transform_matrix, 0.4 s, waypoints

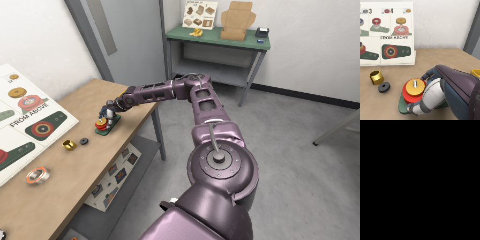R 582 -228 34, 12 64 -76, 98 -18 0, 37, tips 13 6 105, 12 74 106, 5 36 62, -8 34 55, -18 33 50. Base. Camera 91 -71 478, 34 -58 -74, -86 -51 0
matrix: 0.136 0.984 0.116 0.582 0.743 -0.179 0.645 -0.228 0.655 -0.002 -0.755 0.034; gripper: 0.037; thumb: 0.013 0.006 0.105; index: 0.012 0.074 0.106; middle: 0.005 0.036 0.062; ring: -0.008 0.034 0.055; little: -0.018 0.033 0.050
base: 0.000 0.000 0.000

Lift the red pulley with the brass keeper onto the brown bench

matrix: 0.136 0.984 0.116 0.583 0.743 -0.179 0.645 -0.228 0.655 -0.002 -0.755 0.054; gripper: 0.021; thumb: 0.014 0.025 0.103; index: 0.014 0.055 0.105; middle: 0.005 0.036 0.057; ring: -0.008 0.034 0.051; little: -0.017 0.033 0.047
